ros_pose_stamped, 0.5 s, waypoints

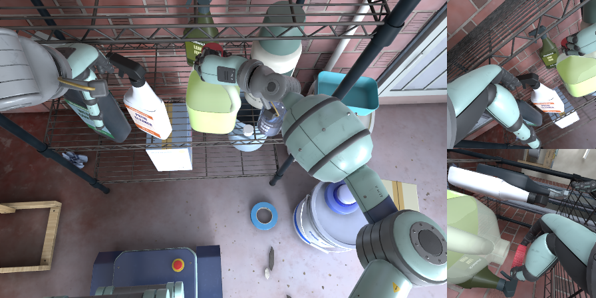R 711 -245 286, 91 9 -41, -10 100 0, 27, tips 14 17 124, 14 74 125, 6 45 63, -10 43 55. L 550 -41 377, 0 0 -100, -100 0 0, 96, tips 15 12 123, 21 -106 124, 4 -106 125, -13 -107 122. Camera 261 -227 793, 38 -6 -92, -6 -100 4
right_pose: {position: {x: 0.7114, y: -0.2454, z: 0.2857}, orientation: {x: -0.041, y: 0.837, z: 0.027, w: 0.545}}
right_gripper: {position: 0.0271}
right_thumb: {thumb_x: 0.0136, thumb_y: 0.0174, thumb_z: 0.1243}
right_index: {index_x: 0.0142, index_y: 0.0743, index_z: 0.1251}
right_middle: {middle_x: 0.0061, middle_y: 0.0448, middle_z: 0.0627}
right_ring: {ring_x: -0.0102, ring_y: 0.0430, ring_z: 0.0554}
left_pose: {position: {x: 0.5502, y: -0.0407, z: 0.3766}, orientation: {x: -0.707, y: 0.707, z: 0.000, w: 0.000}}
left_gripper: {position: 0.0960}
left_thumb: {thumb_x: 0.0151, thumb_y: 0.0120, thumb_z: 0.1231}
left_index: {index_x: 0.0211, index_y: -0.1057, index_z: 0.1242}
left_middle: {middle_x: 0.0040, middle_y: -0.1062, middle_z: 0.1253}
left_ring: {ring_x: -0.0125, ring_y: -0.1069, ring_z: 0.1216}

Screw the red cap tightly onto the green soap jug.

right_pose: {position: {x: 0.7109, y: -0.2460, z: 0.2854}, orientation: {x: -0.137, y: 0.826, z: 0.092, w: 0.539}}
right_gripper: {position: 0.0121}
right_thumb: {thumb_x: 0.0159, thumb_y: 0.0473, thumb_z: 0.1164}
right_index: {index_x: 0.0182, index_y: 0.0458, index_z: 0.1171}
right_middle: {middle_x: 0.0061, middle_y: 0.0443, middle_z: 0.0630}
right_ring: {ring_x: -0.0102, ring_y: 0.0430, ring_z: 0.0553}
left_pose: {position: {x: 0.5501, y: -0.0405, z: 0.3768}, orientation: {x: -0.707, y: 0.707, z: 0.000, w: 0.000}}
